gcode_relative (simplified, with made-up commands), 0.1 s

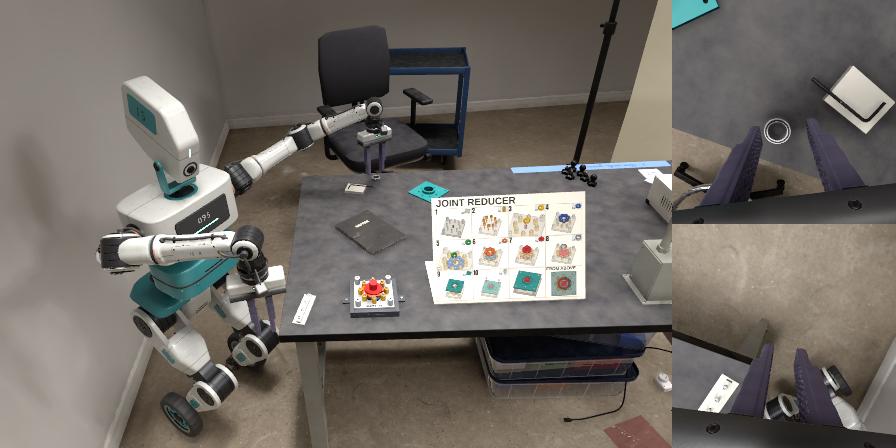R 555 -195 121, 0 0 -100, -69 -73 0, 25. L 327 716 56, 1 -2 -100, -45 -89 1, 52. Base. Camera 1200 -741 990, -49 66 -57, 82 56 -6

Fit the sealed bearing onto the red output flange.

T2 G91 G1 X-1.2 Y2.8 Z-1.6 A0.1 B0.2 C-0.1 S51.6
